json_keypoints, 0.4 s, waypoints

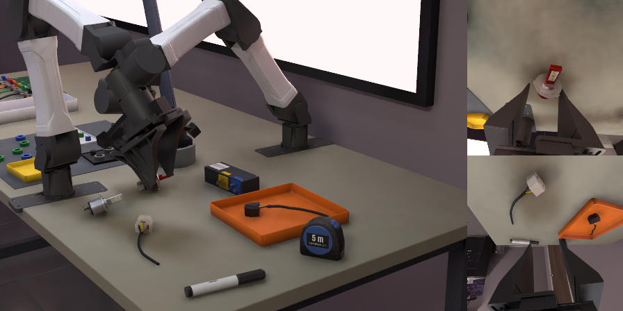R 370 -201 969, 51 29 -81, -50 86 -1, 50. L 134 -127 873, -8 -21 -98, 98 -21 -4, 55. Camera 1586 -726 1441, -83 46 -32, 49 87 -2
{"right": {"points": [309.5, -236.0, 1066.4, 388.2, -231.9, 969.3, 352.8, -171.1, 968.6]}, "left": {"points": [143.4, -101.9, 990.4, 170.2, -134.4, 872.1, 97.4, -118.7, 874.7]}}

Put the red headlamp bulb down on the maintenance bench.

{"right": {"points": [309.3, -236.1, 1066.2, 388.2, -231.9, 969.3, 352.7, -171.1, 968.6]}, "left": {"points": [143.3, -101.2, 991.6, 169.9, -132.9, 872.9, 97.2, -117.2, 875.8]}}
